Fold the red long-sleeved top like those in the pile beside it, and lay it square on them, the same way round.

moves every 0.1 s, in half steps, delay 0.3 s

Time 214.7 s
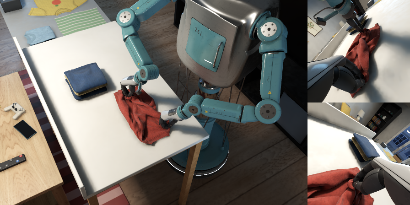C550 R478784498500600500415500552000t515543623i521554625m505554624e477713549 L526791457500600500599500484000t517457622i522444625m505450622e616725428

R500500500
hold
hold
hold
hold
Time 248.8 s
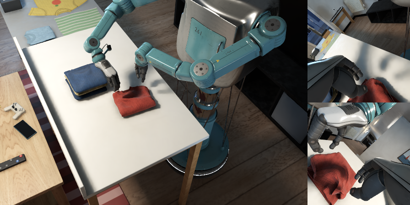C550 R461771499513597480559476423026t515526624i521567625m504567626e470709585 L493771515499598479534481408026t514474625i521433626m504433625e556711460

R524484471513514514500t500497500i500503500m500503500 L513486468509486519500t500503500i500497500m500497500
R522488471511512511500t500497500i500503500m500503500 L512492470505486520500t500504500i500496500m500497500
R522492473511510511500t500497500i500503500m500503500 L512494470503486519500
R521494475513510512500t500497500i500503500m500503500 L512496470503486519500t500503500i500497500m500497500
R521496475514510510500t500497500i500503500m500503500 L510498470504486518500t500503500m500497500
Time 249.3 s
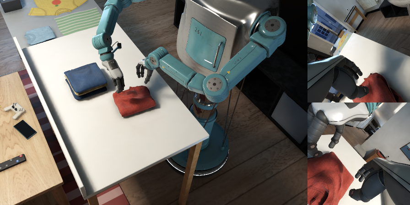C550 R466765492498599490551492414034t515522624i521572625m504572626e466701584 L496764507483598487548496413034t515477625i521429626m504428625e568714445

R519496474512510509500t500497500 L510498472502488517500t500503500i500497500m500497500
R519498476510510509500t500496500i500503500m500503500 L510498472502488517500t500503500m500497500
R518498478510510509500e498488462 L509500473502490515500t500503500i500497500
R518498478511508507500t500497500i500503500m500503500e500488463 L509500475501490513500t500503500i500497500m500497500
R516498479509506506500e501492465 L508500477501492513500
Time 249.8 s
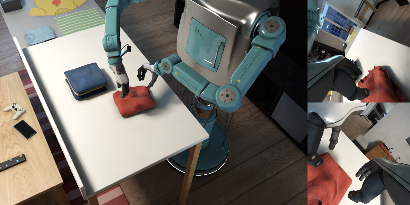C550 R471763486488599502543507410043t515518624i521576625m504576626e465697575 L499763499468594486559508419043t515482625i521424626m504424625e580719437

R512500485505504505500 L507500481502494509500
R506500491503502503500 L503502490501496504500
L499500498
hold
hold
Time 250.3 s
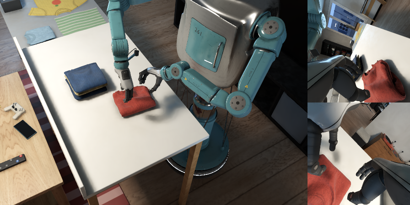C550 R476763481481598511536517408050t515515624i521579625m504579626e465695566 L501763493459590485564516425050t515485625i521421626m504420626e589723434

hold
R502502499 L502500499 B500499500
R503502495 L503500495 B500498499
R506500491 L506500491 B500496499
R507498488 L507500489 B499495498
R510500486 L510500486500498500500 B499493498
